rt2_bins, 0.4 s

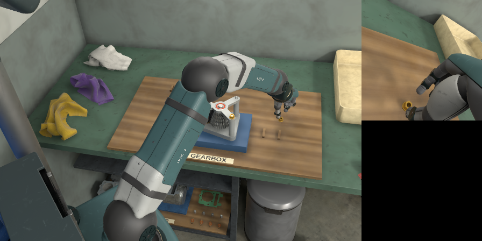R 716 188 51, -1 9 -100, 99 13 0, 15, tips 14 26 124, 16 68 125, 6 43 74. Base. Camera -69 -478 930, 37 64 -67, 83 -55 -7

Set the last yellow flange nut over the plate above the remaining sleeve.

0 128 128 112 128 128 128 217 128 128 128 128 128 128 128 128 128 128 128 128
